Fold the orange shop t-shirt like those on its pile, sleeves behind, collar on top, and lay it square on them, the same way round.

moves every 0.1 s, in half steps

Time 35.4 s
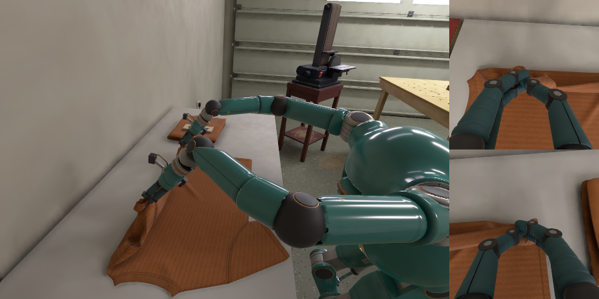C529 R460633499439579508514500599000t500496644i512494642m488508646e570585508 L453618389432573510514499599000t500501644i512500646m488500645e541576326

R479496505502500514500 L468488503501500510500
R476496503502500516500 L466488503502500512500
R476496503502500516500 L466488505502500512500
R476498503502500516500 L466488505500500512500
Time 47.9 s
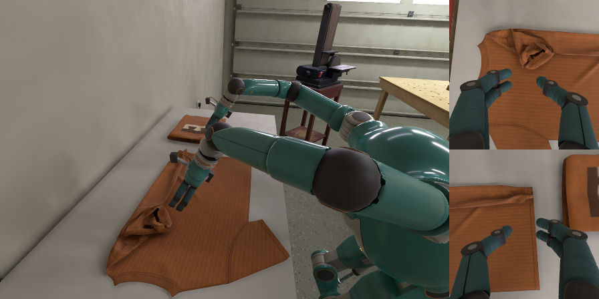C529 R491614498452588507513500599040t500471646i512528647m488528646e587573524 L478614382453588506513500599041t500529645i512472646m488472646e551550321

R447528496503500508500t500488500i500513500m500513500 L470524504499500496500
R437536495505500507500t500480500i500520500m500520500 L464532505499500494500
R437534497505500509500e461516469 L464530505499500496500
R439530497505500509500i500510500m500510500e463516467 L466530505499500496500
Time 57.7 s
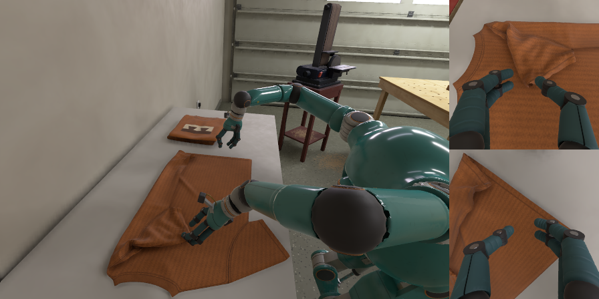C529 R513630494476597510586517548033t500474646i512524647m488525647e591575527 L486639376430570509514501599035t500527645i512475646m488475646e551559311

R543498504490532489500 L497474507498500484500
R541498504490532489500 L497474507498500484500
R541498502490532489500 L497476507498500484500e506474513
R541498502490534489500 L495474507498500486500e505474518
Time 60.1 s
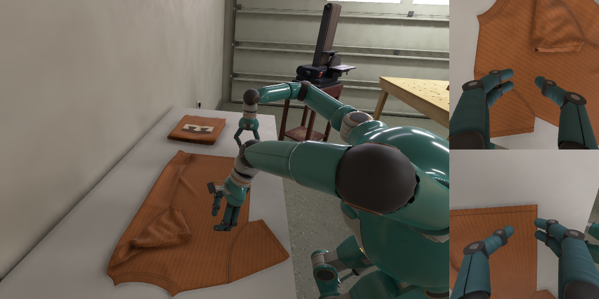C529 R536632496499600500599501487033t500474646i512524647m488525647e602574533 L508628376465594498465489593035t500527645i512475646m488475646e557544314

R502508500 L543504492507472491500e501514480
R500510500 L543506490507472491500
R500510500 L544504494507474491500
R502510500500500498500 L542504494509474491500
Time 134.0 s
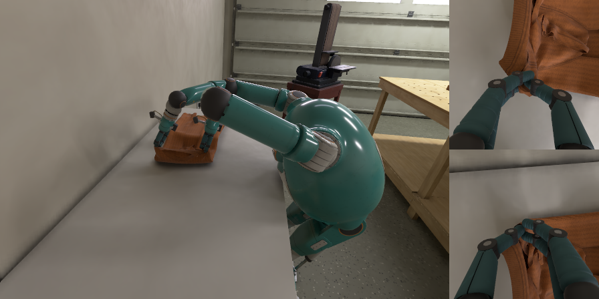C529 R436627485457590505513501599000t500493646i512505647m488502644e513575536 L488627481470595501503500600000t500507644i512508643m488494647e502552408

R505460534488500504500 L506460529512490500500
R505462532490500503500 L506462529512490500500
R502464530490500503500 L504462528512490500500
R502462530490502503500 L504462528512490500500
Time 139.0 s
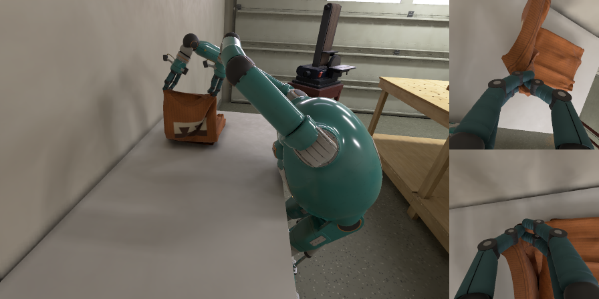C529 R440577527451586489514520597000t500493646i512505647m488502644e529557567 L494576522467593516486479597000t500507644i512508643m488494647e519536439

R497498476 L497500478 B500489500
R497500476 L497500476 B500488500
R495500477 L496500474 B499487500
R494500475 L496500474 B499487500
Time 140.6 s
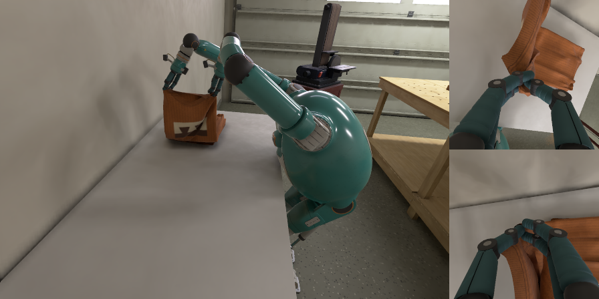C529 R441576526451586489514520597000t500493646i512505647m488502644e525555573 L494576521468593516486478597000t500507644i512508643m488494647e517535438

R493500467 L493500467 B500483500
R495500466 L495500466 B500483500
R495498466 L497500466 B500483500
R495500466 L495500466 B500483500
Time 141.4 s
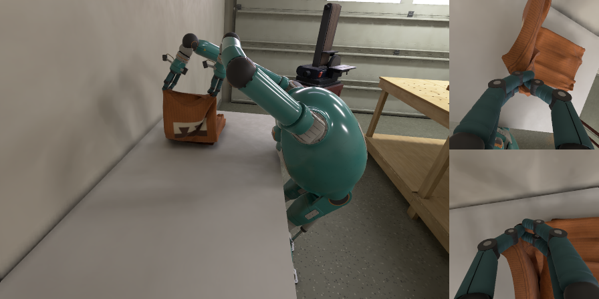C529 R440577525451586489514520597000t500493646i512505647m488502644e525554574 L494576521468593516486479597000t500507644i512508643m488494647e519537438

R496500472 L498500472 B500486500
R496500472 L496500474 B500486500
R494502473 L494500473 B500487500
R496500474 L496498474e509498476 B500487500
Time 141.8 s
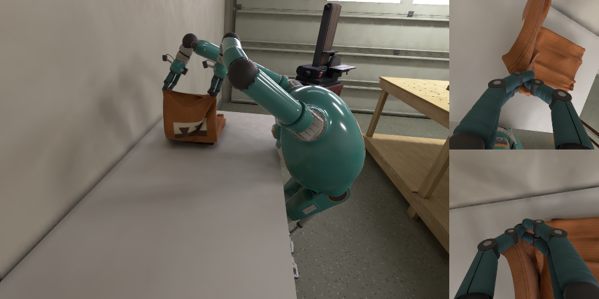C529 R440577526451586489514520597000t500493646i512505647m488502644e525554573 L494577521468593516486479597000t500507644i512508643m488494647e521538439

R499498476500500502500 L499498476 B500488500
R497498478 L497500478 B500489500
R495500479 L497500478 B500490500
R495500480 L497500480 B500491500
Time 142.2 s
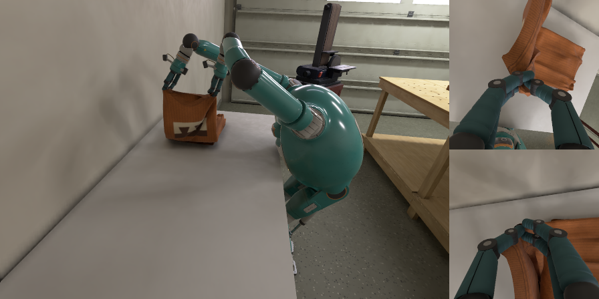C529 R440576526450586489513520597000t500493646i512505647m488502644e526554572 L494576520468593516486479597000t500507644i512508643m488494647e523538439

R497500482 L497500482 B500492500
R500500484 L498500486 B500493500
R498500486 L498498488 B500493500
R498500488 L498498488 B500494500
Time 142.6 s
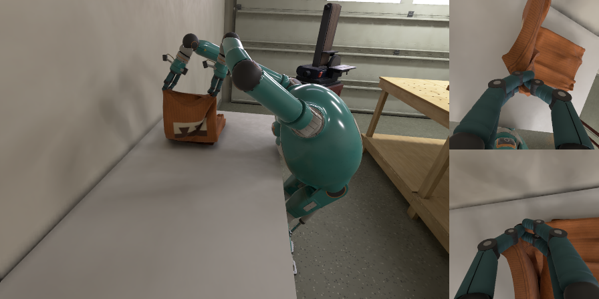C529 R440576525450586489514520597000t500493646i512505647m488502644e527554571 L494576521468593516486479597000t500507644i512508643m488494647e524539439

R499500490 L499500490 B500495500
R499498494 L499500492 B500497499
R499498494 L499500494 B500498500
R499500496 B500498500
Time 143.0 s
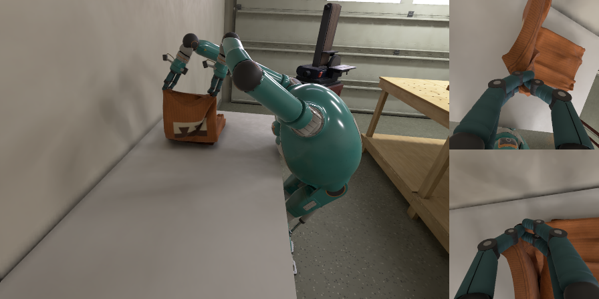C529 R440576525450586489513520597000t500493646i512505647m488502644e528554570 L494576520468593516486479597000t500507644i512508643m488494647e524539440

hold
hold
hold
hold
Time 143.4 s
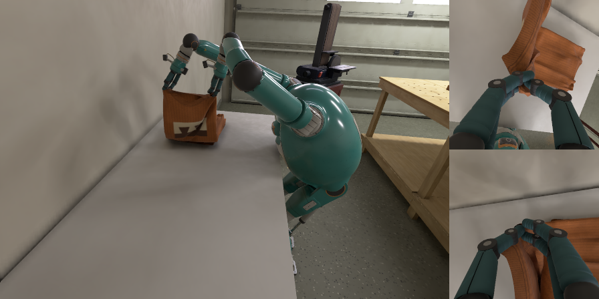C529 R440576526450586489514520597000t500493646i512505647m488502644e528554570 L494576521468593516486479597000t500507644i512508643m488494647e525539440

hold
hold
hold
hold
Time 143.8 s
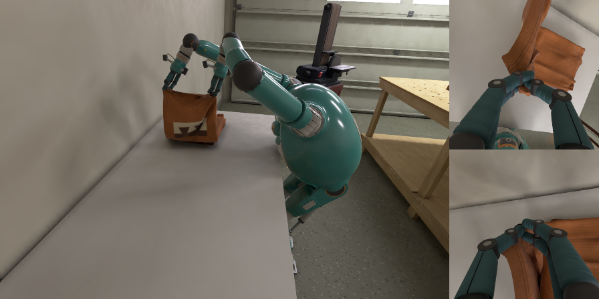C529 R440576526450586489514520597000t500493646i512505647m488502644e528554570 L494576521468593516486479597000t500507644i512508643m488494647e525539440

hold
hold
hold
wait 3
R502488514 L502488514
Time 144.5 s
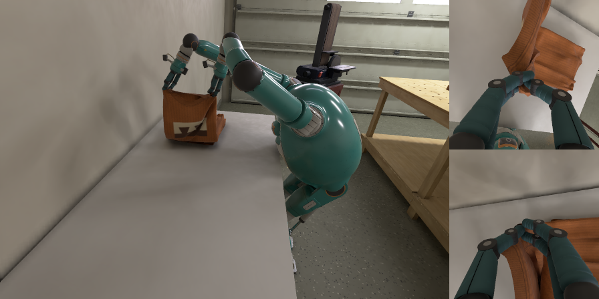C529 R440576526450586489514520597000t500493646i512505647m488502644e528554570 L494576521468593516486479597000t500507644i512508643m488494647e525539440

R504478528 L504476526
R507472533 L507472533
R507474533 L507474531
R505472532 L507474531
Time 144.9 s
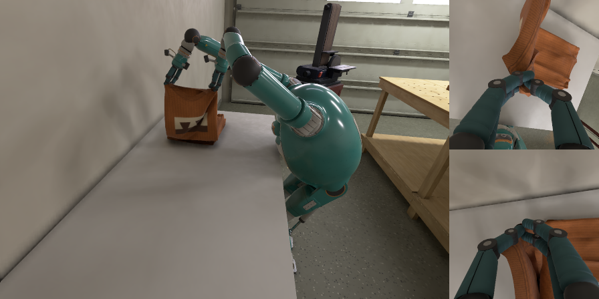C529 R441571532450586489514520597000t500493646i512505647m488502644e528551575 L495571527468593516486479597000t500507644i512508643m488494647e524537447

R505476532 L507474531
R505488536 L505486536
R506500538 L506500538
R503512534 L505512532
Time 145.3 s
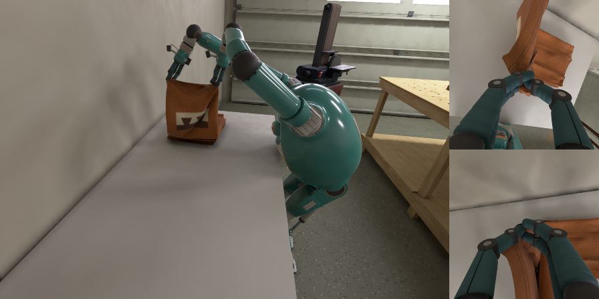C529 R442568539450586489514520597000t500493646i512505647m488502644e529550583 L496568534468593516486479597000t500507644i512508643m488494647e524535454

R503518524 L503516524
R503520520 L503520520
R503522522 L503522522
R504526526 L504526526498500500500
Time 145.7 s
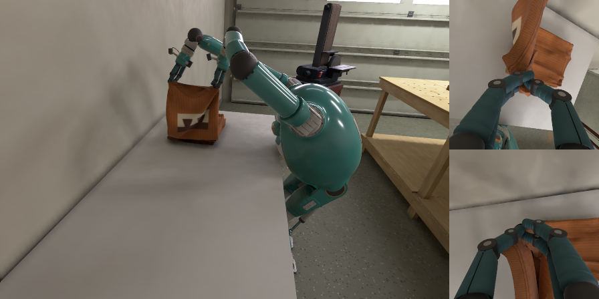C529 R443572545450586489514520597000t500493646i512505647m488502644e528552591 L497572540468593516486479597000t500507644i512508643m488494647e522535458

R504526530498500498500 L504528530498502500500
R505528532 L504528530498502500500e498500527
R505530532 L505530532
R505534534 L507532533
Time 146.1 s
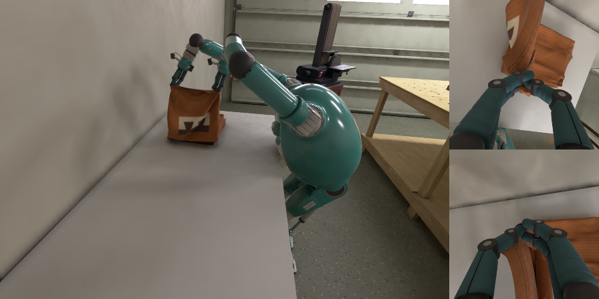C529 R444579552450586489514521597000t500493646i512505647m488502644e528556601 L498579546468594514487480597000t500507644i512508643m488494647e521536464

R505534536498500500500 L505534536498502500500
R506538538 L506536538
R506538540 L506538540498500500500
R506538540 L506538540498500502500
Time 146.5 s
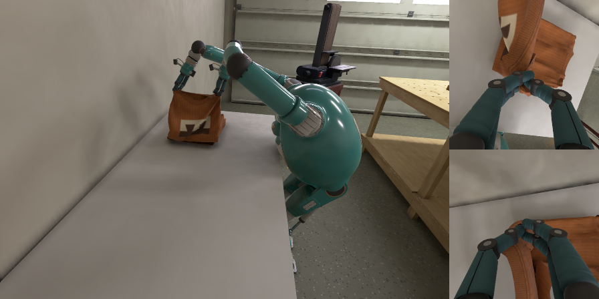C529 R445587560450586488514522597000t500493646i512505647m488502644e530561611 L499587555468594513487482598000t500507644i512508643m488494647e519538472

R506538540498500498500 L506536540498502502500
R506538540 L508538539498502500500
R506538540 L506538540
R506538540 L506538540498502500500
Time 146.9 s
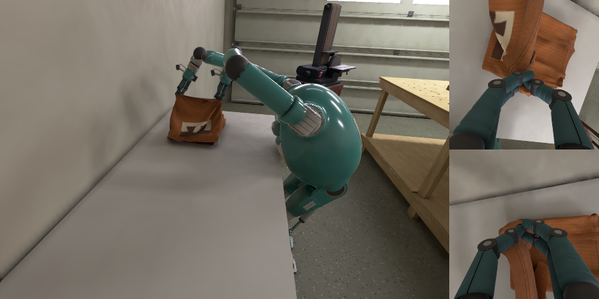C529 R447595569451586487514522596000t500493646i512505647m488502644e532565620 L500595563467594512488483598000t500507644i512508643m488494647e519542481

R506536540498500500500 L506538538
R506536538 L506536538
R503536536 L505534536498500500500
R505534536 L505532534
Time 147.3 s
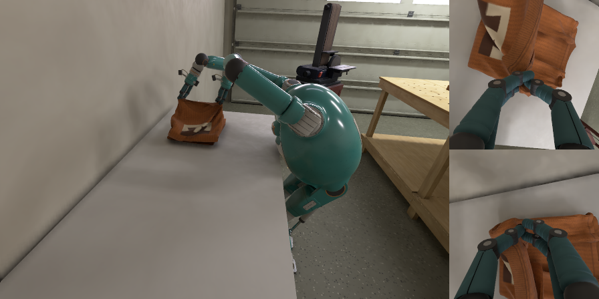C529 R448603577451586486514523596000t500493646i512505647m488502644e536570628 L501603571467594511489485598000t500507644i512508643m488494647e519546490

R505532536498500498500 L507532533498502502500
R505530532 L507530531
R504528528 L504528530
R504524526 L504524526
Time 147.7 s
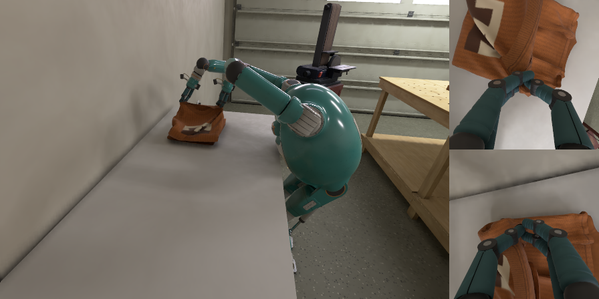C529 R449610584451586485514524596000t500493646i512505647m488502644e539573633 L502610579467594510490486598000t500507644i512508643m488494647e519549498

R504522526 L503522524498502500500
R503520522 L503520522e510506525
R503518518 L503518518
R502510512 L501510510
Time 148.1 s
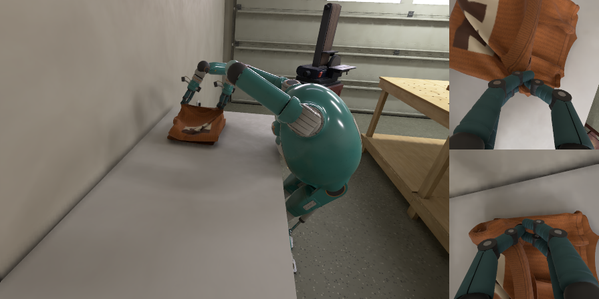C529 R449614589451586485514524596000t500493646i512505647m488502644e541576636 L503614583467594509491487599000t500507644i512508643m488494647e521551503

hold
R500500498
hold
hold
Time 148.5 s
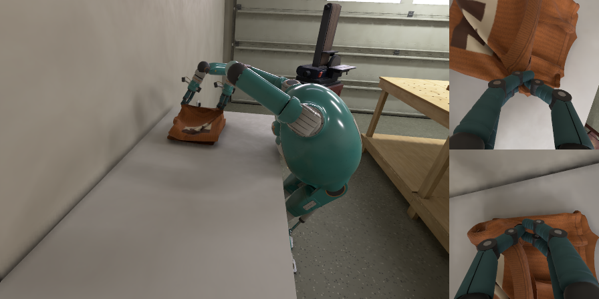C529 R449615589451586485514524596000t500493646i512505647m488502644e541576636 L503615584467594510491487599000t500507644i512508643m488494647e521552504

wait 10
L500500498
R499500496 L499500496 B500499500
R499500494 L499500494 B500497500
R499500492 L499500492 B500495500
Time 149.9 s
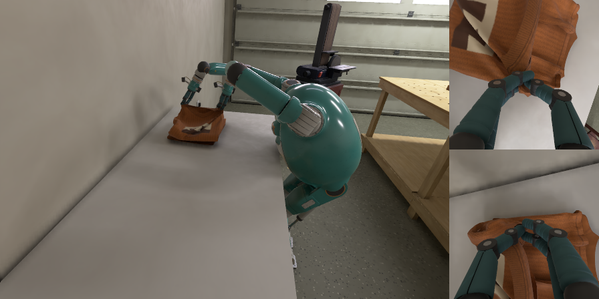C529 R449615589451586485514524596000t500493646i512505647m488502644e541576637 L503615583467594510491487599000t500507644i512508643m488494647e521552503

R497500490 L501500490 B500494500
R496500486 L500500486 B500492500
R497500482 L497500482 B500491500
R497500482 L497500482 B500490500
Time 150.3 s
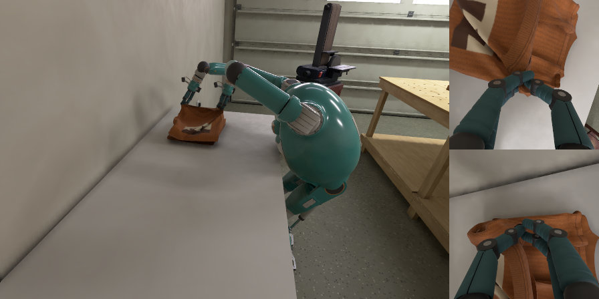C529 R449615589451586485514524596000t500493646i512505647m488502644e540576638 L503615583466594510491487599000t500507644i512508643m488494647e520551503

R497500478 L497500480 B500490500
R497500476498500500500 L497500476 B500489500
R496500474 L496500474 B500487500
R496500474 L496500472 B500486500
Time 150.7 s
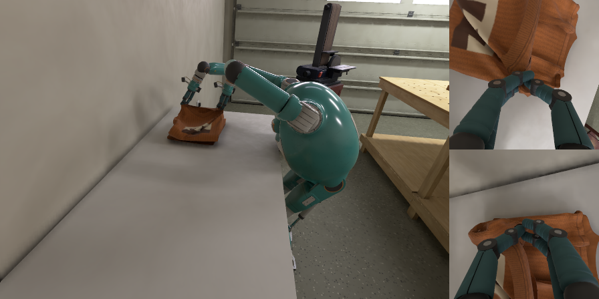C529 R449615589451586485514525596000t500493646i512505647m488502644e539576640 L503615583466594510491486599000t500507644i512508643m488494647e519550504

R496500472 L496500472 B500485500
R496500470 L496500470 B500485500
R495500468 L496500470 B500484500
R495500468 L495500468 B500484500
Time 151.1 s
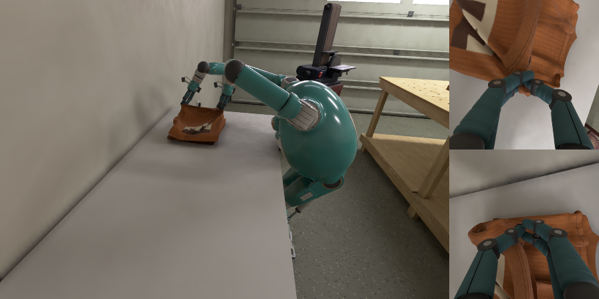C529 R449615589451586485514525596000t500493646i512505647m488502644e537576643 L503615583466594510491486599000t500507644i512508643m488494647e518549504

R495500468 L495500468 B500484500
R495500466 L495500466 B500483500
R495500466 L495500468 B500483500
R496500470 L496500470 B500484500
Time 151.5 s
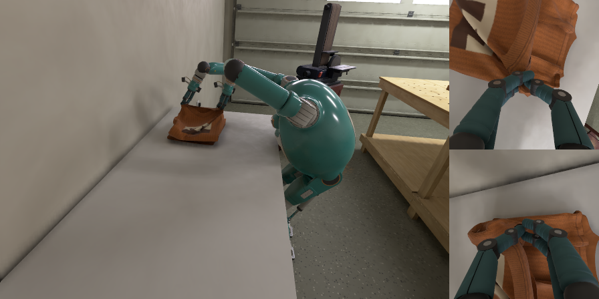C529 R449615589451586485514525596000t500493646i512505647m488502644e535576646 L503615584466594510491486599000t500507644i512508643m488494647e518548504

R495500468 L497500468 B500484500
R495500468e489494477 L497500468 B500484500
R495500468e488490475 L495500468 B500484501
R494500473 L496500472 B500485501
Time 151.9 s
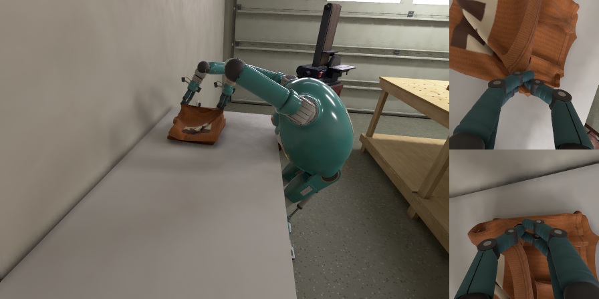C529 R449615589451586485514525596000t500493646i512505647m488502644e533574648 L503615584466594510491487599000t500507644i512508643m488494647e518548504

R496500472 L496500472 B500486500
R496500474 L496500474 B500487499
R497500476 L497500476 B500488500
R497500478 L497500478 B500489500
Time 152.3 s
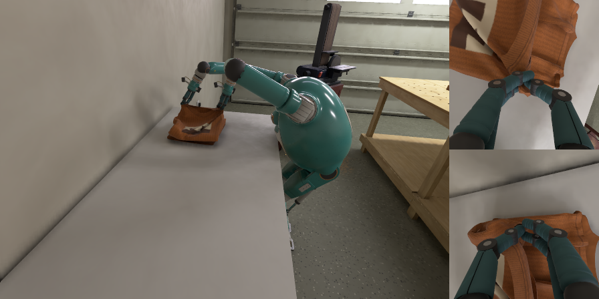C529 R449615589451586485514525596000t500493646i512505647m488502644e532574649 L503615584466594510491486599000t500507644i512508643m488494647e518548504

R497500478 L497500480 B500490500
R497500482 L497500482 B500491500
R498500484 L498500484 B500492500
R498500488 L500500488 B500493500
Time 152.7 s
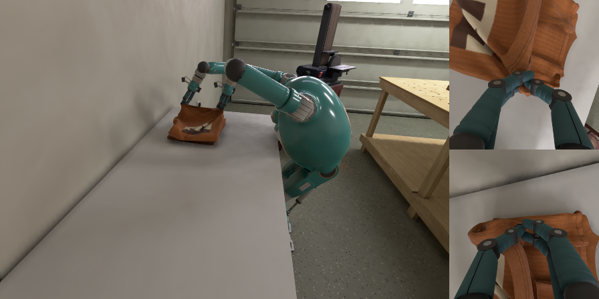C529 R449615589451586485514525596000t500493646i512505647m488502644e531574650 L503615584466594510491486599000t500507644i512508643m488494647e519548504

R499500492 L501500490 B500495500
R499500494 L499500492 B500496500
R497500494
L500500498
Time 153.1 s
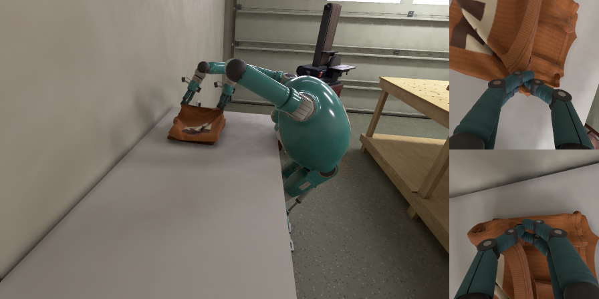C529 R449615590451586485514525596000t500493646i512505647m488502644e531574650 L503615584466594510491487599000t500507644i512508643m488494647e519548505

L500500498500500498500
hold
hold
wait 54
R501502506498500500500 L501502504498500500500
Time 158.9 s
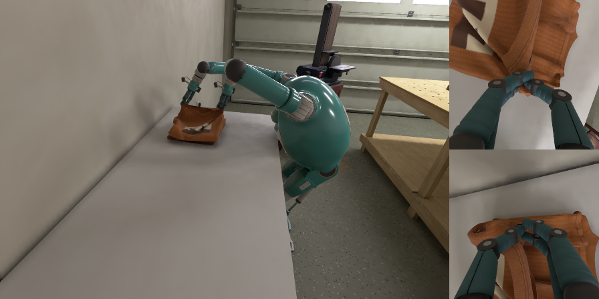C529 R449615589451586485514525596000t500493646i512505647m488502644e531574650 L503615584467594510491487599000t500507644i512508643m488494647e519548504

R502504512 L501504508494502501500
R502504516496500501500 L502504514492504499500
R501504518494500501500 L502504516492502499500
R501506522494500501500 L502506516490502501500
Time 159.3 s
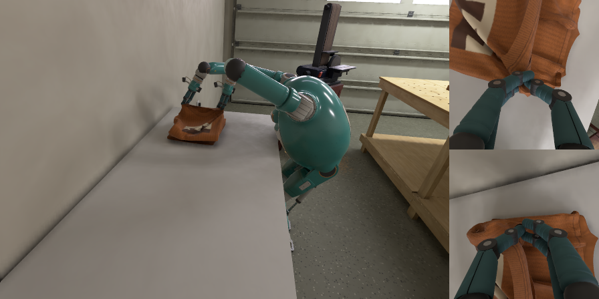C529 R450616592451585482514528595000t500493646i512505647m488502644e532575654 L503616586467594505492492599000t500507644i512508643m488494647e519548509

R503506522494500501500 L503506518490504501500
R503506524494500499500 L503506520488504500500
R502506526492500499500 L503508520488504500500
R502508526492500501500 L503508520488504502500
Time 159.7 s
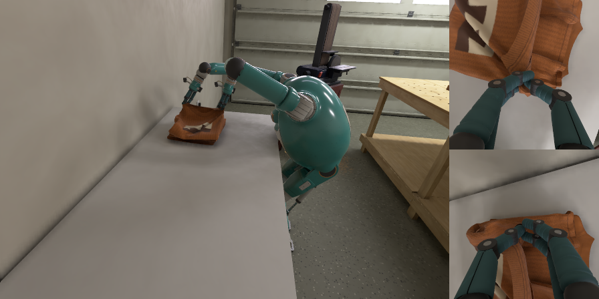C529 R450617597451584478514533594000t500493646i512505647m488502644e535577660 L504617590467594498495501600000t500507644i512508643m488494647e519549518

R504510526492500501500 L503508520488504502500
R504506526494500501500 L503506520488506500500
R502506526494500501500 L503506520488504500500
R501508524492498499500 L503508520488504500500
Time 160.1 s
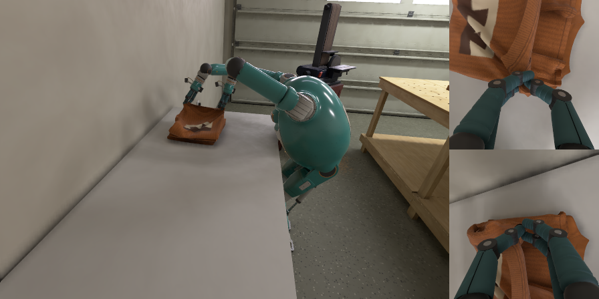C529 R451618602450583474513537592000t500493646i512505647m488502644e537580665 L504619594467594491499509600000t500507644i512508643m488494647e521550527

R501508524494500499500 L503508520490504501500
R501506522494500501500 L502506516490504501500
R503504518494500501500 L502504514490504501500
R502504516496500501500 L502504514492502499500
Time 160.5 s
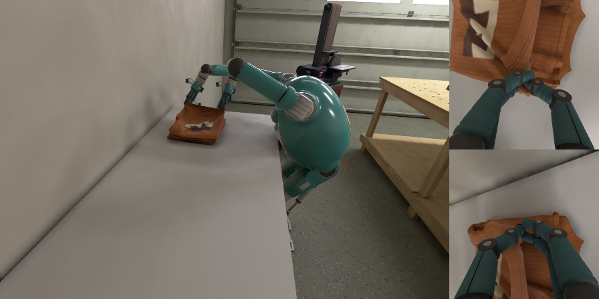C529 R451620608450581469513542590000t500493646i512505647m488502644e540582670 L505620598465592484502518598000t500507644i512508643m488494647e522551534

R502504512496500501500 L501504510494502499500
R501502508 L501504504
L500502502
hold
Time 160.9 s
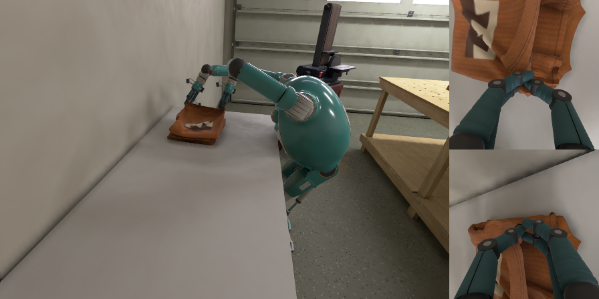C529 R451620609450580468513544589000t500493646i512505647m488502644e541583671 L505621599466592481503521598000t500507644i512508643m488494647e523552537

hold
hold
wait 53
R498504502498500500500 L500504502496500501500
R499508506496500501500 L501508504492500501500
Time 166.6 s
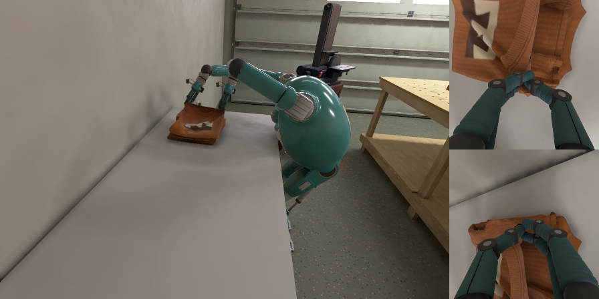C529 R451621609450580467513544589000t500493646i512505647m488502644e541583671 L505622599465592480503523597000t500507644i512508643m488494647e523552537

R499512510494500501500 L501510506490502501500
R499512508492500501500 L501512506490502499500
R499514510490500501500 L499514506488502500500
R500514512490500501500 L499516508486502500500
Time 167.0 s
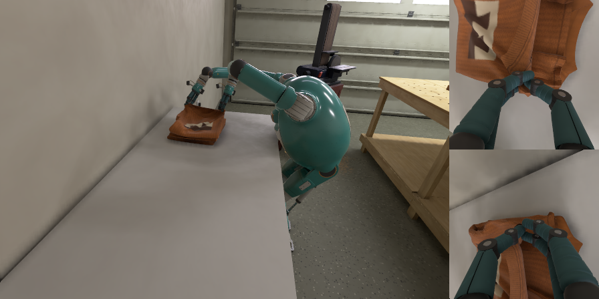C529 R451624611450578463512549586000t500493646i512505647m488502644e543586674 L505624600465590473504530595000t500507644i512508643m488494647e525554543

R500516512490500501500 L501516510484502500500
R497516510488500502500 L501516508484502500500
R498516512488500500500 L499516508486502500500
R500516512490500499500 L499516508486502500500
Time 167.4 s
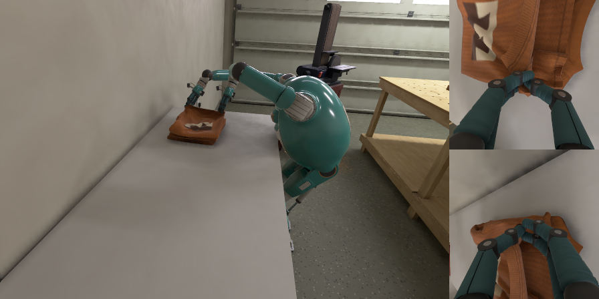C529 R451627614450574455512557581000t500493646i512505647m488502644e545590677 L505628602465586463506542591000t500507644i512508643m488494647e527558551

R499516510490500501500 L501516508486502502500
R499514508492500501500 L501512506488502502500
R499512508494500501500 L501510506490502499500
R499508506494500501500 L501510504492502499500
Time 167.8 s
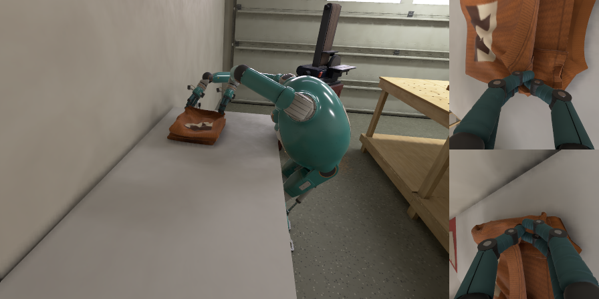C529 R451630615449571451511562578000t500493645i512505647m488502644e547593678 L505631603464582456507550586000t500507644i512508643m488494647e530562557

hold
hold
R500500500
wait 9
Rt500524485i500480489m500488493 L500500502t500492496i500498499m500509495
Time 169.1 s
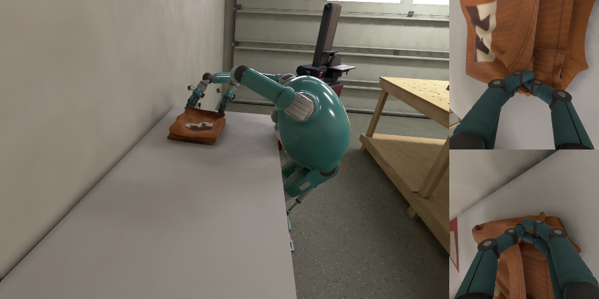C529 R451630616449570450511563577000t500493645i512505647m488502644e547594679 L505631603464582455507551586000t500507644i512508643m488494647e531563558

R501500504t500508494i500495495m500501498 L501500504t500502499i500487502m500499498
R501498506t500491499i500510499m500514502 L501498506t500511501i500476503m500489499
R501498508t500486500i500515499m500518502 L501498508t500515502i500479504m500487500
R501498508t500483502i500516501 L501498508t500517503m500487500
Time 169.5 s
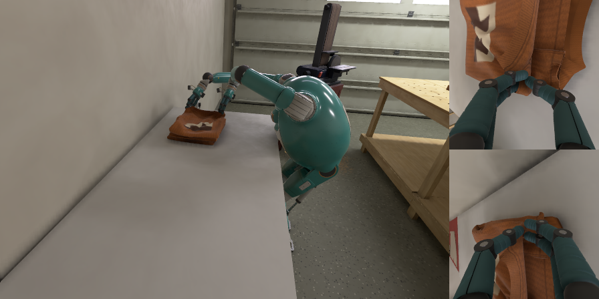C529 R451630617449570450511563577006t500488644i512511646m488511645e548593679 L505631605464582455507551586007t500514644i512493644m488486646e531563559

R501498510t500490502i500510501 L501498508t500508501i500487502m500493500
R502496512t500497501i500504501 L502496512
R502494516 L502492516
R503490520i500499500 L503490518t500499500
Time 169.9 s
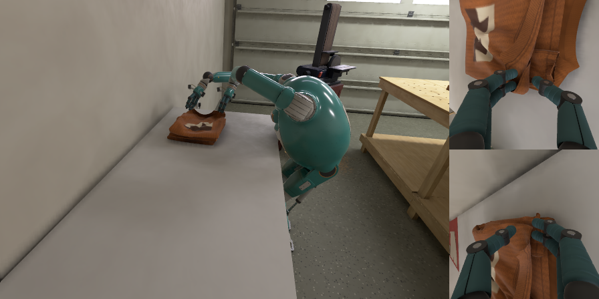C529 R451629619449570450511563577025t500478646i512521647m488520646e549593681 L505630607464582455507551586024t500522646i512482646m488480646e533564561

R503486520 L503486520
R503482520506498499500 L503482522504502499500
R503476522512498498500 L503476522510502501500
R503468520516500498500 L503470520516502500500
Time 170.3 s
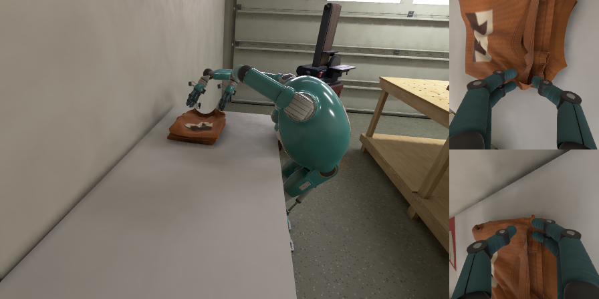C529 R452626623450572452511560579025t500479646i512520647m488520646e550590682 L506627611464583457508549587024t500521645i512480647m488480646e535563563

R502462516520502497500 L502464516518502499500
R501458510524500497500 L501460510522502499500
R501456506528500496500 L501456508524504499500
R500454502528500496500 L500454502526504498500
